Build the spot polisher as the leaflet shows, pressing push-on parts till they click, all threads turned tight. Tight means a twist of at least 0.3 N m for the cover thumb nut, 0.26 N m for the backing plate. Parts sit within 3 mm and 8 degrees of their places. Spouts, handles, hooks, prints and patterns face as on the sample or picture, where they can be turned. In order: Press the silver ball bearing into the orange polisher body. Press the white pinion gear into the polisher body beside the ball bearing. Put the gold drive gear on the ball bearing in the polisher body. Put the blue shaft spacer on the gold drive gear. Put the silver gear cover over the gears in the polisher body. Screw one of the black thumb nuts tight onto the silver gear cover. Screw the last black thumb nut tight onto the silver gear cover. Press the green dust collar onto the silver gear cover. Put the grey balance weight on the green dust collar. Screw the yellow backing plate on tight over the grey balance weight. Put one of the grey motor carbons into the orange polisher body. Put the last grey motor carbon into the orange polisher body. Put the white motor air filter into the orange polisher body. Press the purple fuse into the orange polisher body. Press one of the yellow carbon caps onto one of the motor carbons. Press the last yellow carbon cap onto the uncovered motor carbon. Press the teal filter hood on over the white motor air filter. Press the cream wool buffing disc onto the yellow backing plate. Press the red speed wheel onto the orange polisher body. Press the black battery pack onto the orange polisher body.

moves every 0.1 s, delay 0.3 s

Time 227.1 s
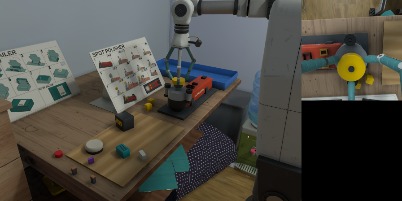C526 R530598502500600500417500445060t500464699i531518699m468518699e616520480

R501499499500430500500
R500499499500430500500
R500499498500430500500e500499500
R500499498500430500500
R500498498501430500500
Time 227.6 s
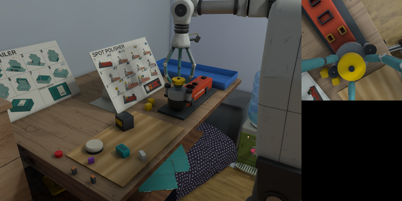C526 R530598502500600500497500400066t500461699i534519699m466520699e617520480

R500498499501430500500
R500498499500429500500
R501499499500429500500
R501499498500430500500e501498500
R501498498500430500500
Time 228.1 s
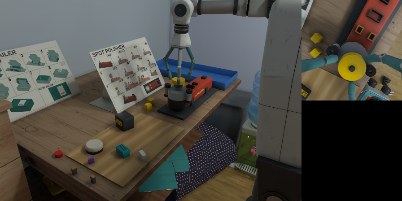C526 R530598502500600500591500459066t500461699i534519699m466519699e616520480

R500498499500430500500
R500499499500430500500
R500499499500430500500
R500499498500430500500
R500498498500430500500
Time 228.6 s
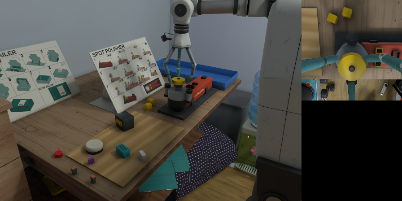C526 R530598502500600500585500552066t500461699i534519699m466519699e616519480

R500498499500433500500t500502500i498499500m502499500e500498500
R501499499500448500500t500504500i496498500m504498500
R500498499500467500500t500504500m504498500
R500498498500494500500t500504500i496498500m504498500
R500498498500517500500t500504500i496498500m504498500
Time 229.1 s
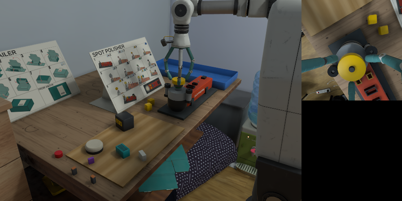C526 R530598502500600500498500600063t500462699i533519699m467519699e617520480

R500499498500539500500t500504500i496498500m504498500
R500499498500554500500i496498499m504496499
R500499499500563500500t500508498i487495497m510490497
R500499499500567500500t500514497i479493495m517485495
R500499499500568500500i477495495m516483495e501497500
